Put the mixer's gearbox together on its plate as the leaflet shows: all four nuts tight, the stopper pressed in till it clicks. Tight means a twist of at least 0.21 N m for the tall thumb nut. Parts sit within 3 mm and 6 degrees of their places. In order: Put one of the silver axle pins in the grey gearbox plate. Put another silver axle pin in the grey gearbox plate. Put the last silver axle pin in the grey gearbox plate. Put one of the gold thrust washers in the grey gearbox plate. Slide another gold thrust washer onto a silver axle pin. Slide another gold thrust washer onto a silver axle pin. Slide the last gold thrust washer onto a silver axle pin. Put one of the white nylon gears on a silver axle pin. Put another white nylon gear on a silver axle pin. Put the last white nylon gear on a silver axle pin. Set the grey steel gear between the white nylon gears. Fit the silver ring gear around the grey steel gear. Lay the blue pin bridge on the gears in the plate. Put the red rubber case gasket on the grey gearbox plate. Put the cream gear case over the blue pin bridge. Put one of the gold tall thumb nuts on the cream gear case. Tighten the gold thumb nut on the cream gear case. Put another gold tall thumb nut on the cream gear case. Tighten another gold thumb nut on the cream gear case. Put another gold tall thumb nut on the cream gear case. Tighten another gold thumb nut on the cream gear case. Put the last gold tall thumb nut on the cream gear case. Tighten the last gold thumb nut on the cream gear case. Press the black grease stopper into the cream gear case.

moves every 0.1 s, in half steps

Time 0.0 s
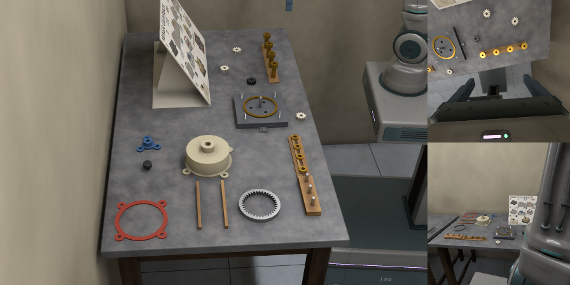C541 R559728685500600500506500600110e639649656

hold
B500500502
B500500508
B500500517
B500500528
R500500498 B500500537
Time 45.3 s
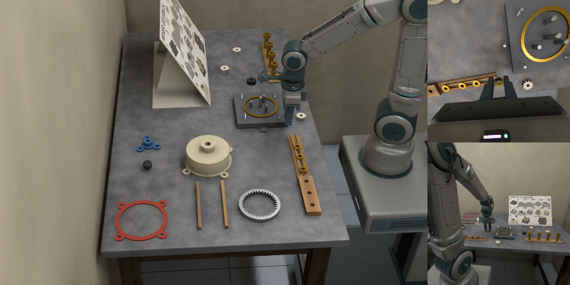C541 R552777592500600500503500600021e625670576

R443462585500492500500
R440470589500492500500
R440476589501492502500
R443484585501492502500
R452496573500494500500
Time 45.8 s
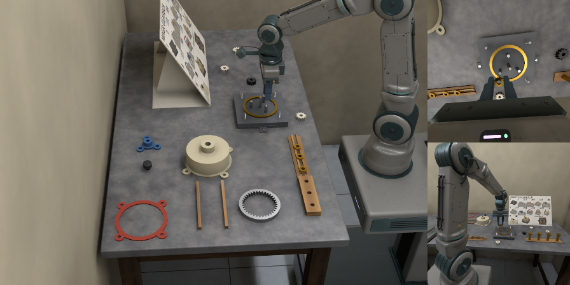C541 R537770614500600499496501600021e611671584

R463508556500494500500
R480518530
R493522511
R500518500
R499512498
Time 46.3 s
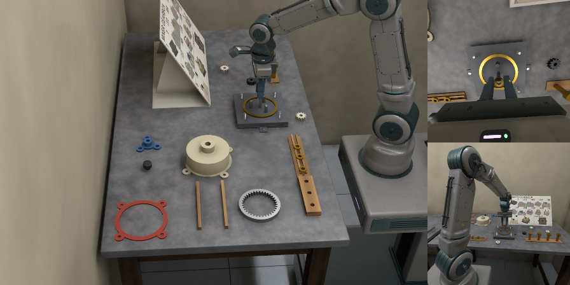C541 R533774619500600499494501600021e604674588

R500506500
hold
hold
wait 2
R499502498
R499506498502500499500
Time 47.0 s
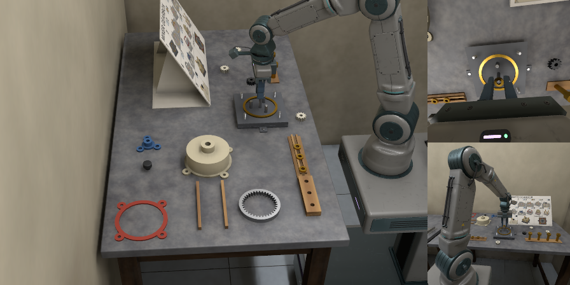C541 R533775619500600499494501600021e604674588

R500510500
R500510500
R501512502
R500512500
R500514500
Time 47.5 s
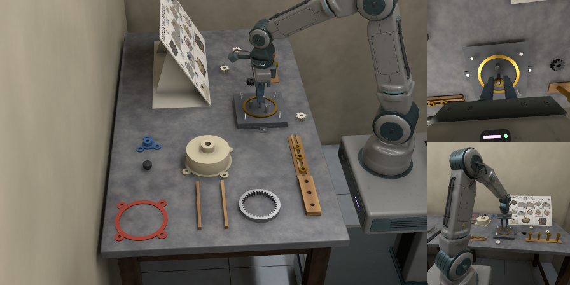C541 R533778619500600500494500600021e602674589

R500510500
R500510500
R500512500
R500512500
R500512500
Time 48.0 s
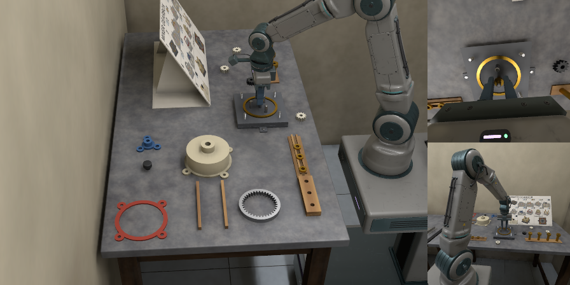C541 R533781619500600500494500600021e601675589

R500512500
R500514500
R500512500
R500512500
R500512500
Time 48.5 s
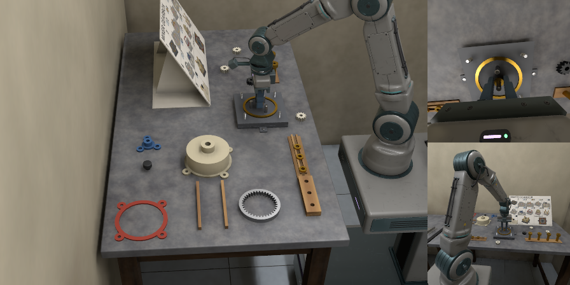C541 R533784619500600500494500600021e599675590

R500512500
R500512500
R500512500
R500510500
hold
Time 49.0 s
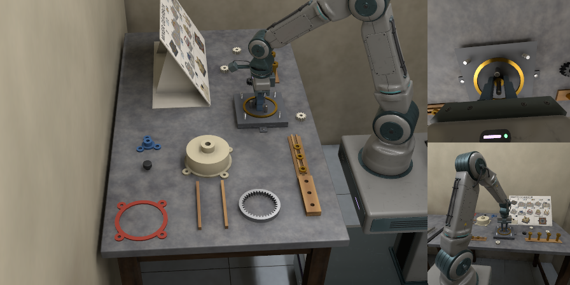C541 R533787619500600500494500600021e598676591

hold
R500500500
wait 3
R500500500500500500510
R500500500500500500506
hold
hold
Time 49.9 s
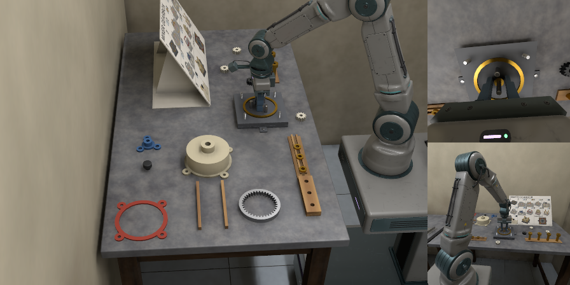C541 R533787619500600500494500600027e598676591

hold
hold
R500480500
R500460500
R501438502
R502432499
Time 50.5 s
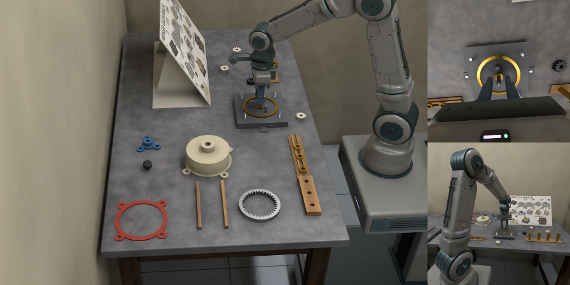C541 R533778619500600500494500600027e601674589

R508442486
R517460470
R532478443500498500500
R544488423
R554496408500496500500
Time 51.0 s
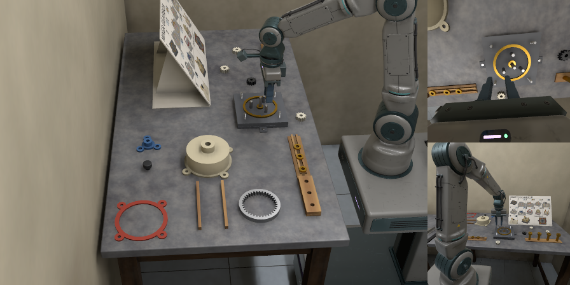C541 R540770607500600501493499600027e613671582

R554504405
R554510405499496498500
R553514403
R554520405
R552526409498498501500
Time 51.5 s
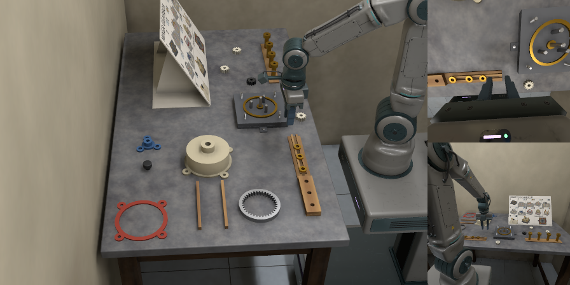C541 R554774583500600501491499600027e628669575

R545530424498496501500
R534534442
R518532467
R507528487
R502520499
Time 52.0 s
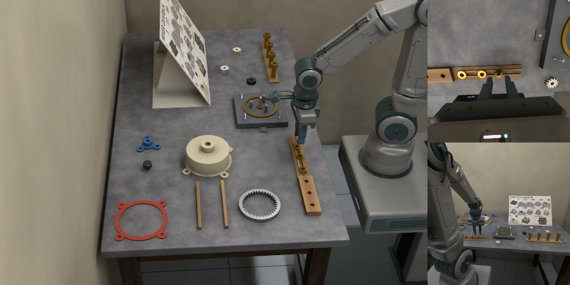C541 R560781573500600500489500599027e631669573

R500512500
R500506500
hold
hold
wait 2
R500514500500500500503
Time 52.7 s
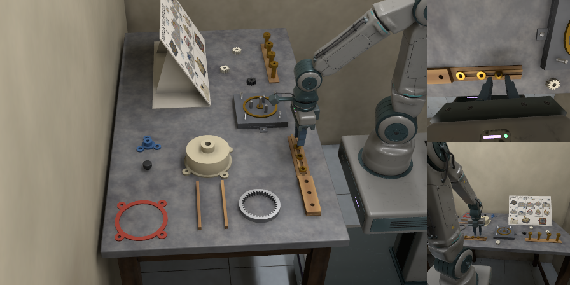C541 R560783573500600500489500599027e630669574

R500528500
R500530500
R500522500
R500514500
R500510500
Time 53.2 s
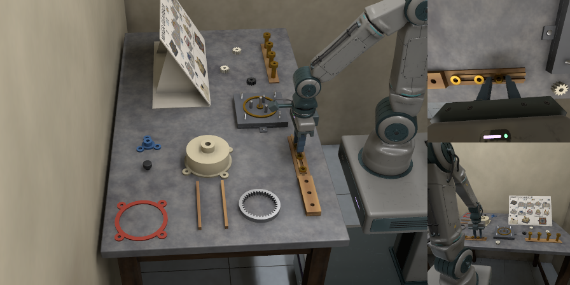C541 R560789573500600500489500599030e625670575

R500506500
hold
hold
R500500500500500500487
hold
hold
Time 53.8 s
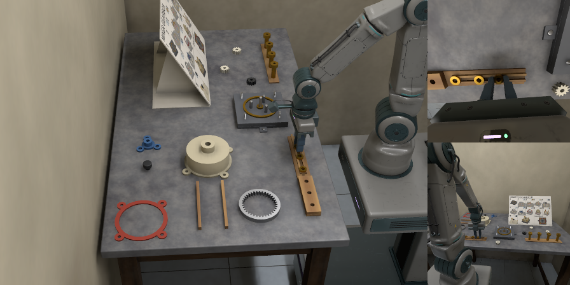C541 R560789573500600500489500599021e624670575

hold
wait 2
R501480502
R498458504
R487448521
R471454542
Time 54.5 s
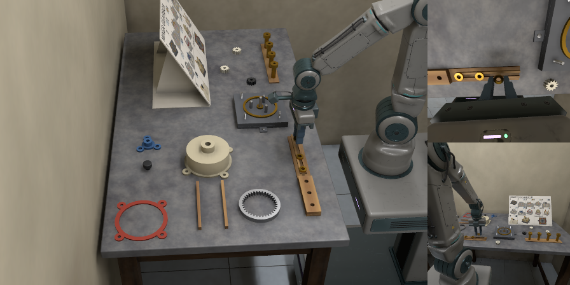C541 R560782574499600500489500599021e629669574

R454460565499502498500
R444464580502504499500
R437470588
R436476594500504500500
R434480595
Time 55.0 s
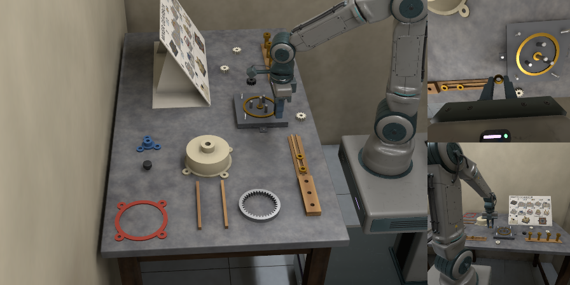C541 R544773596500600499492501600021e619670578

R434484595
R435492592503502501500
R437500588503504501500
R449512572
R465520552
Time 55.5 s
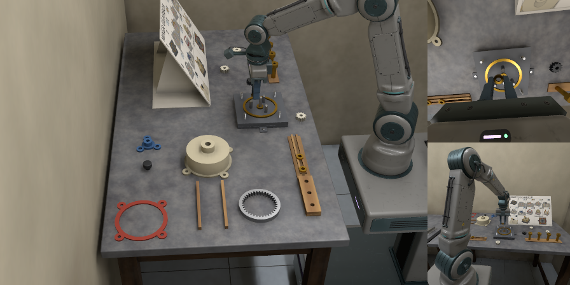C541 R529773617501600500494500600021e602674587

R483526526
R493526508
R500522500
R502514499
hold
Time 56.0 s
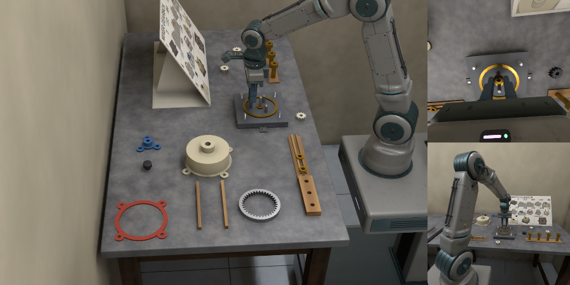C541 R527778619500600500494500600021e598676590

R500502500
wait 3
R500502500
R499504498
R501508497
R501508497
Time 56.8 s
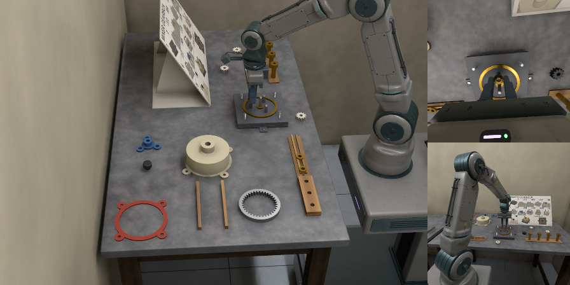C541 R527779619500600500494500600021e597676590

R500510500
R500510500
R500512500
R500510500
R500510500
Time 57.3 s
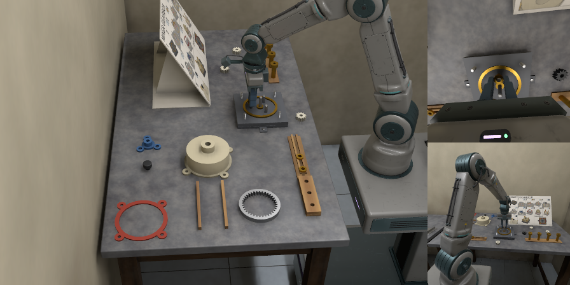C541 R527782619500600500494500600021e596676590

R500510500
R500510500
R500512500
R500512500
R500510500
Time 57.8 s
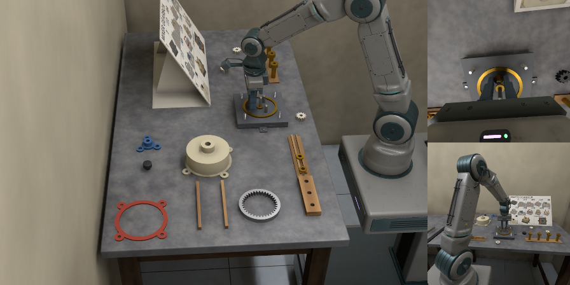C541 R527785619500600500494500600021e595677591

R500510500
R500510500
R500508500
hold
hold
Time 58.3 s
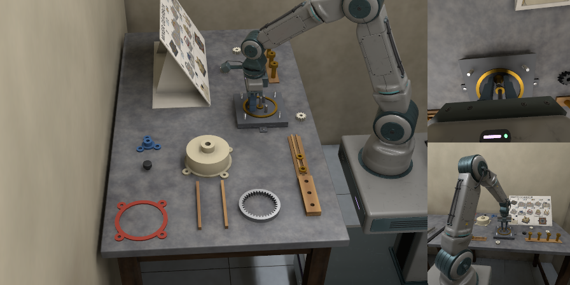C541 R527787619500600500494500600021e594677591

R500502500500502500510
R500502500500502500506
hold
hold
hold
hold
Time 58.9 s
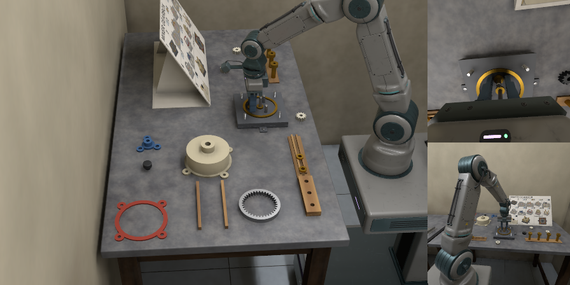C541 R527787619500600500495500600027e594677591

R500478500
R500454500
R502434499
R505434493
R516446468500498500500
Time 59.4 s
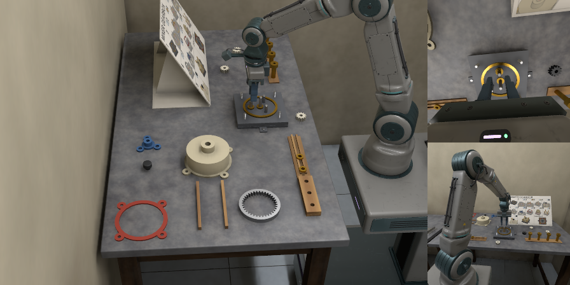C541 R528774618500600500495500600027e599675589

R533460440
R546478414
R553488403499498498500
R557500397499496498500
R558504396
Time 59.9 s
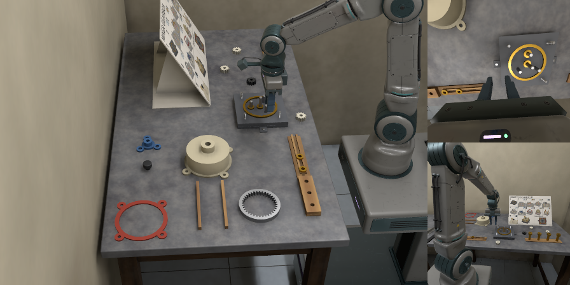C541 R541770595500600500492500600027e615671580

R557508394500498500500
R556510395500498500500
R557514397498496501500
R556520400
R549530412499498498500
